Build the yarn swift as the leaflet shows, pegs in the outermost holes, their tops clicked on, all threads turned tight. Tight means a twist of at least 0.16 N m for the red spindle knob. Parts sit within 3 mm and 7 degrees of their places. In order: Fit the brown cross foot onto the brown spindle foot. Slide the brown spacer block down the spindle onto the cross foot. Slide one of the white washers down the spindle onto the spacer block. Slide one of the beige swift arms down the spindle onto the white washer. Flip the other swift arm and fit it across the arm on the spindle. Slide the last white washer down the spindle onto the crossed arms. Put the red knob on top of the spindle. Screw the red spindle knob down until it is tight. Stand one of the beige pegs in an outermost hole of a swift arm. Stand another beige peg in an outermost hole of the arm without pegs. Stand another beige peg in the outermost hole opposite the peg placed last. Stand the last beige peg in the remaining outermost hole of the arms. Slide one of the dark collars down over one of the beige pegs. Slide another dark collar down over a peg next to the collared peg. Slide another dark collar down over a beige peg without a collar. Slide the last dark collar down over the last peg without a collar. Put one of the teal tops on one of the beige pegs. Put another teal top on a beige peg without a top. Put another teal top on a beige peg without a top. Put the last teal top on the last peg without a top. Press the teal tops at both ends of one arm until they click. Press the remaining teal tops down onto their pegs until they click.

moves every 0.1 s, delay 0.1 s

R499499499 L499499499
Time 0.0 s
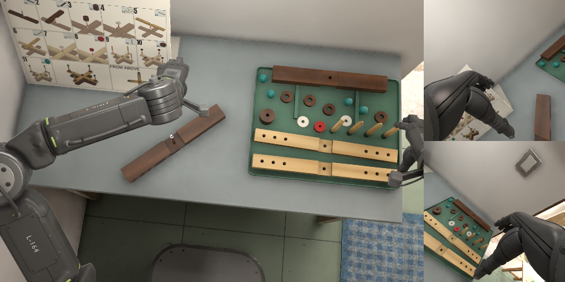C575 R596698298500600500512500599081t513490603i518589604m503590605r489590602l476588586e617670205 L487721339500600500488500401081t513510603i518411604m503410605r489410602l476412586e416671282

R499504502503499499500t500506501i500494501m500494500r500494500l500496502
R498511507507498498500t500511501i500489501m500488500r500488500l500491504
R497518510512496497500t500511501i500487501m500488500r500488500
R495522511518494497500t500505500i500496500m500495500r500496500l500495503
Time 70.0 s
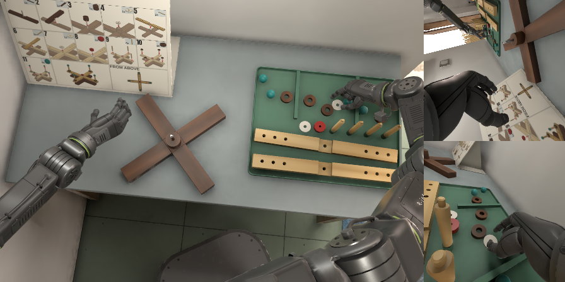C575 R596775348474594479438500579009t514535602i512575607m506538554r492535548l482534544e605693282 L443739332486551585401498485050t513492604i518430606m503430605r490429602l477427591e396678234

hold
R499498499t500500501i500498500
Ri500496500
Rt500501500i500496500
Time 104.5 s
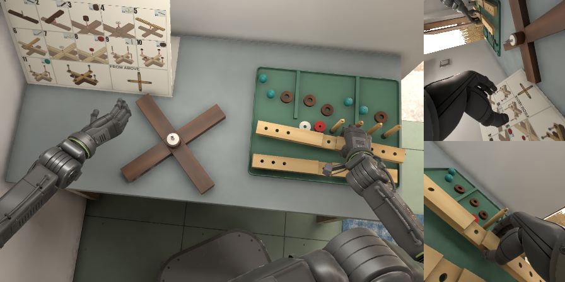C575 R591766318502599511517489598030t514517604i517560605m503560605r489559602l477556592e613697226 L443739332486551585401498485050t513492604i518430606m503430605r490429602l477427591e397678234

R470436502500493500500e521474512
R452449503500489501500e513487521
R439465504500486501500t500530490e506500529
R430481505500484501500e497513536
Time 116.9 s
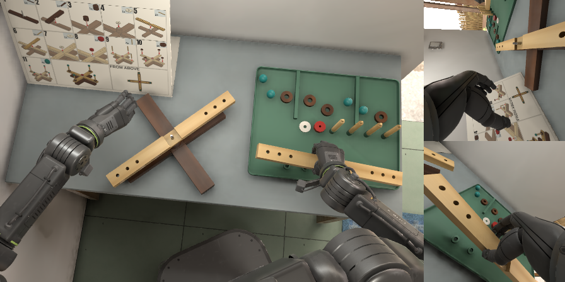C575 R570755304497600500513500599030t514517604i518560605m503560605r489560603l477556592e619690228 L447738334479571567405501469062t513498604i518424606m503424605r490423602l476422590e402687234

R494449506500500503500 L509494506483486485500
L508495505487489487500
R498488502500500501500 L505497503492493491500
Rt500529490r501495498
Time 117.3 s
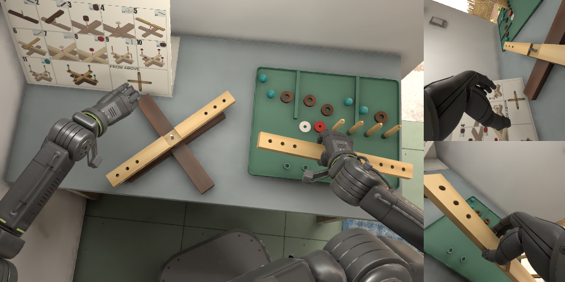C575 R568737306494600500512500599030t514517604i518560605m503560605r489560603l477556592e624683232 L449737336481585550411507454062t513498604i518424606m503424605r490423602l476422590e405687239

hold
hold
hold
Rr500496499
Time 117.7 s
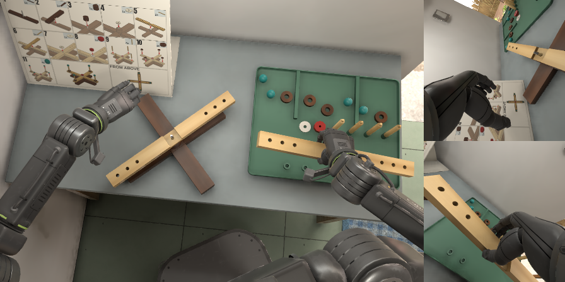C575 R568736307493600500512500599030t514517604i518560605m503560605r490560602l477556592e624683232 L450736336484587547413509452062t513498604i518424606m503424605r490423602l476422590e405687240

hold
L499499499
L498499498
hold
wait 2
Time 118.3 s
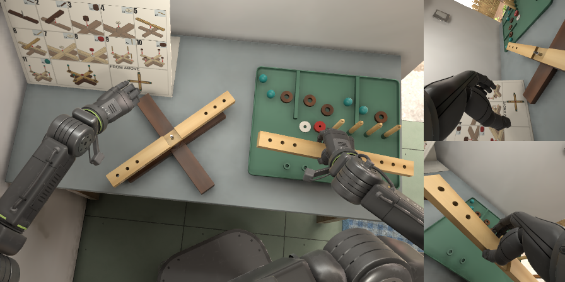C575 R568736307493600500512500599030t513517604i518560605m503560605r490560602l477556592e624683232 L450736336484587547413509452062t513498604i518424606m503424605r490423602l476422590e405687240

hold
R494491509500499499500 L502499501496497498500
R488482520500497499500 L504497502493494496500
R480470533500495500500 L508496505489491492500
R473462542501493503500e503494564 L510495507487489488500
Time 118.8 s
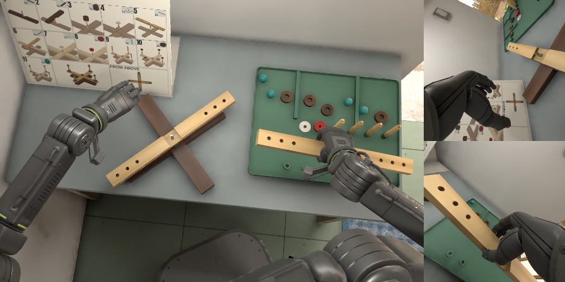C575 R567735309494600500512500599030t513517604i518560605m503560605r490560602l477556592e624683235 L450736336484588544414509450062t513498604i518424606m503424605r490423602l476422590e406687241

R468455544501491508500 L512494508486488485500
R464450542501490514500 L511494507487487482500
R463448536501489519500 L511493506488487480500
R462449531500489522500 L511494505490487479500
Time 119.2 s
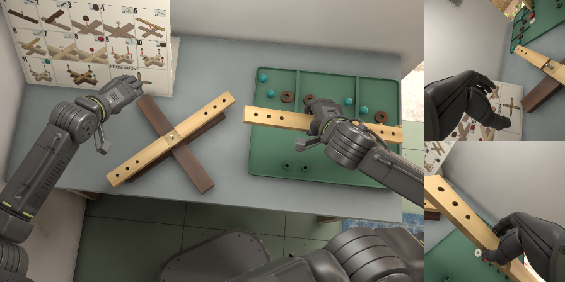C575 R558723322488599500503501600030t513517604i518560605m503560605r490560602l477556592e625681254 L454735338492595529423513438062t513498604i518424606m503424605r490423602l476422590e409687245

R463454528500489524500 L511494505492488478500
R464459526499490526500e496488528 L511495505493489477500
R465466525498491527500 L511496506494489476500
R465471524498492527500 L511496506495489476500
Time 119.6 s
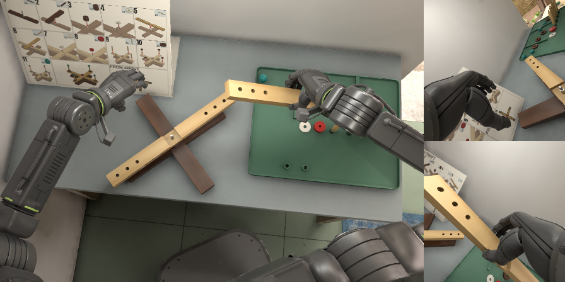C575 R546709331465594496491501600030t513517604i518560605m503560605r490560602l477556592e624678265 L458734340512597519435522427062t513498604i518424606m503424605r490423602l476422590e412689246

R466478523497493527500 L511495506496489476500
R467483522497494527500 L512496506496490476500
R468487522496494527500 L512495506495490476500
R468491521496495527500 L513496506494490476500
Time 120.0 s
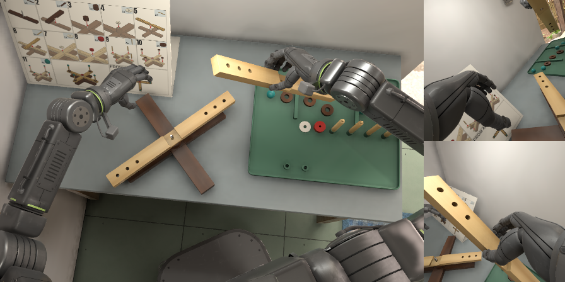C575 R534701339441580489483501598030t513517604i518560605m503560605r490560602l477556592e622676272 L462732342534593517451532419062t513498604i518424606m503424605r490423602l476422590e415693246

R469493521495495527500 L513495506492490477500
R468495521494495527500 L514496506490490477500
R467495521494495527500 L513495506489490478500
R466495520494495527500 L513496506488490479500
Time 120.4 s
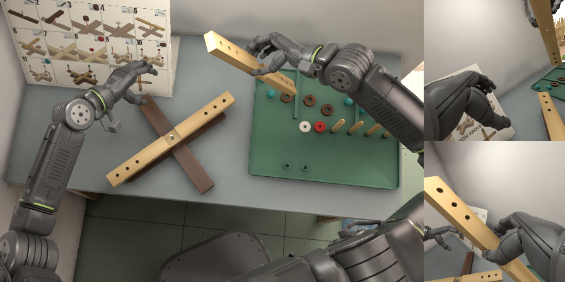C575 R524698346422560481477501597030t513517604i518560605m503560605r490560602l477556592e616683277 L467731345555583514469536412062t513498604i518424606m503424605r490423602l476422590e419697246

R465495519493496527500 L513496506487490479500
R465496519493496526500 L512496506486489480500e510501507
R465498519492496526500 L512496505486489480500e510501506
R465503519492495525500 L511497505486489480500e509502505
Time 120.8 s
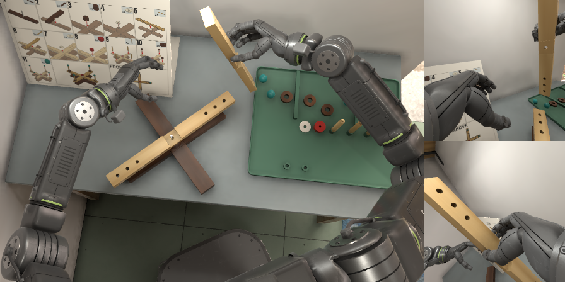C575 R514696352410534473471501596030t513517604i518560605m503560605r490560602l477556592e603696282 L472729347571570510486528405062t513498604i518424606m503424605r490423602l476422590e423698248

R467516518492496524500 L511497504487489479500e510504503
R471529516493496521500 L512497504488488479500
R479537510495498515500 L511497504489488479500
R487537504 L511498503490487479500
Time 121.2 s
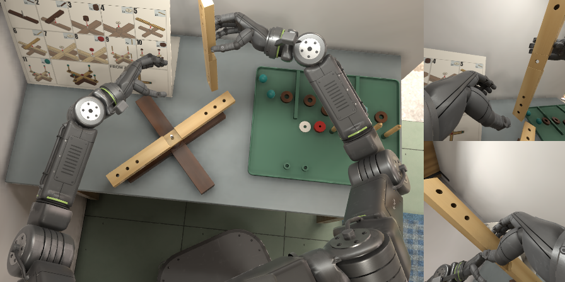C575 R504698358406508466466501594030t513517604i518560605m503560605r490560602l477556592e585707284 L476728349583554511503515401062t513498604i518424606m503424605r490423602l476422590e426699249

R494527499 L512497503492487479500
L512497502494486478500
L513497502497485478500
L512498502499485479500
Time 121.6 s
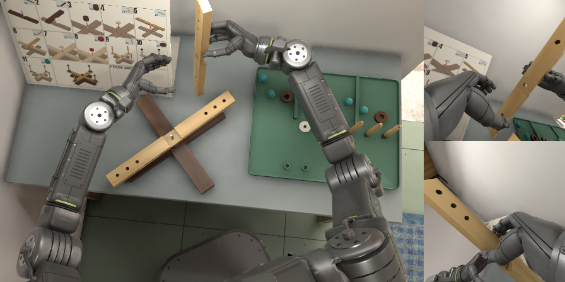C575 R501708360406500465465500594030t513517604i518560605m503560605r490560602l477556592e577711283 L480727351592536518518503402062t513498604i518424606m503424605r490423602l476422590e429702247

L511497502501487482500
L508498501502489486500
hold
L503499499501496495500
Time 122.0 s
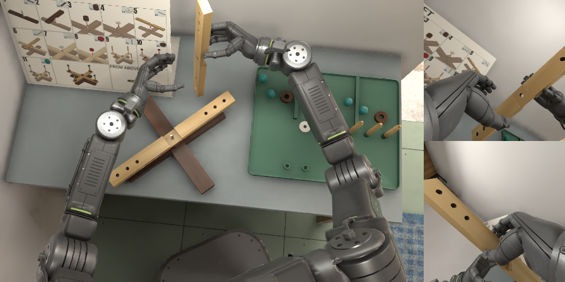C575 R501708360406500465465500594030t513517604i518560605m503560605r490560602l477556592e577711283 L483726352593517531532497405062t513498604i518424606m503424605r490423602l476422590e436708244

hold
hold
hold
hold
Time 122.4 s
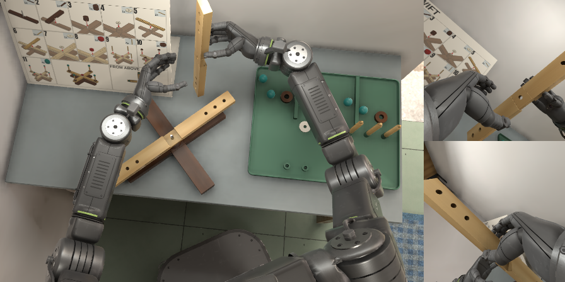C575 R501708360406500465465500594030t513517604i518560605m503560605r490560602l477556592e577711283 L484726353593513535535496407062t513498604i518424606m503424605r490423602l476422590e438710243

L499499498
L504500500t500495500i500504500m500505500r500505500l500505501
L512501503501500499500
L521502507502500498500t500495500i500504500m500505500r500505500
L528504509503500497500t500496500i500501500m500501500
L530504510503500497500t500488500i500506500m500503500e535497515
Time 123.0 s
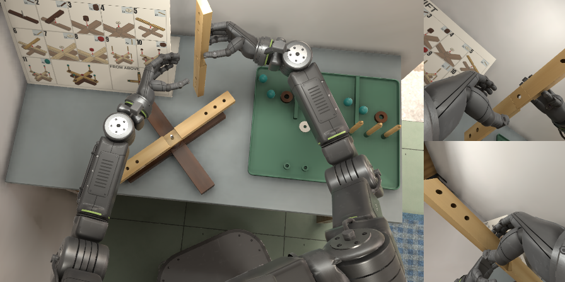C575 R501708360406500465465500594030t513517604i518560605m503560605r490560602l477556592e577711283 L487726354593512535535497406053t513493604i518428606m503428605r490428602l477427591e442710244

L527504508502500497500t500497500i500501500m500501500e529495514
L520502506t500503500e520494511
Lm500499500e512496507
Rt502529490m500491496r501496499
